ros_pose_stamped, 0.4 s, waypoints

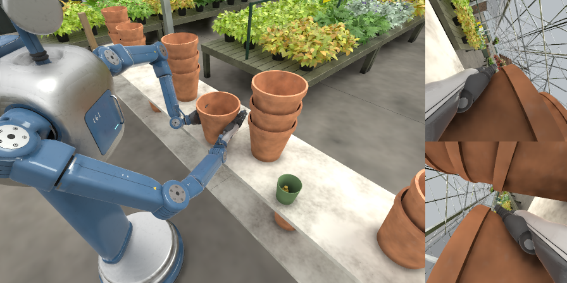R 571 477 1106, -44 84 31, 87 49 -10, 41, tips 82 147 105, 38 200 143, 6 218 145, -25 206 138, -60 177 116. L 548 495 1107, 87 -39 30, -43 -90 8, 42, tips 78 -148 106, 38 -204 137, 6 -218 145, -25 -205 138, -59 -176 118. Camera 640 -579 1863, -9 73 -68, 99 10 -3
right_pose: {position: {x: 0.5709, y: 0.4770, z: 1.1063}, orientation: {x: -0.330, y: -0.485, z: -0.385, w: 0.712}}
right_gripper: {position: 0.0407}
right_thumb: {thumb_x: 0.0817, thumb_y: 0.1469, thumb_z: 0.1051}
right_index: {index_x: 0.0376, index_y: 0.1996, index_z: 0.1429}
right_middle: {middle_x: 0.0062, middle_y: 0.2181, middle_z: 0.1450}
right_ring: {ring_x: -0.0248, ring_y: 0.2056, ring_z: 0.1380}
right_little: {little_x: -0.0596, little_y: 0.1766, little_z: 0.1160}
left_pose: {position: {x: 0.5480, y: 0.4950, z: 1.1065}, orientation: {x: 0.583, y: -0.098, z: 0.781, w: 0.199}}
left_gripper: {position: 0.0418}
left_thumb: {thumb_x: 0.0780, thumb_y: -0.1477, thumb_z: 0.1060}
left_index: {index_x: 0.0380, index_y: -0.2039, index_z: 0.1373}
left_middle: {middle_x: 0.0062, middle_y: -0.2176, middle_z: 0.1447}
left_ring: {ring_x: -0.0248, ring_y: -0.2055, ring_z: 0.1385}
left_little: {little_x: -0.0592, little_y: -0.1758, little_z: 0.1184}

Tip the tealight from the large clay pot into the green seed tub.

right_pose: {position: {x: 0.5423, y: 0.4842, z: 1.1364}, orientation: {x: -0.315, y: -0.474, z: -0.378, w: 0.730}}
right_gripper: {position: 0.0412}
right_thumb: {thumb_x: 0.0764, thumb_y: 0.1465, thumb_z: 0.1084}
right_index: {index_x: 0.0380, index_y: 0.2033, index_z: 0.1374}
right_ring: {ring_x: -0.0249, ring_y: 0.2057, ring_z: 0.1379}
right_little: {little_x: -0.0574, little_y: 0.1723, little_z: 0.1230}
left_pose: {position: {x: 0.5516, y: 0.4737, z: 1.1373}, orientation: {x: 0.562, y: -0.096, z: 0.792, w: 0.218}}
left_gripper: {position: 0.0443}
left_thumb: {thumb_x: 0.0770, thumb_y: -0.1456, thumb_z: 0.1098}
left_middle: {middle_x: 0.0062, middle_y: -0.2177, middle_z: 0.1446}
left_ring: {ring_x: -0.0251, ring_y: -0.2061, ring_z: 0.1378}
left_little: {little_x: -0.0566, little_y: -0.1717, little_z: 0.1238}
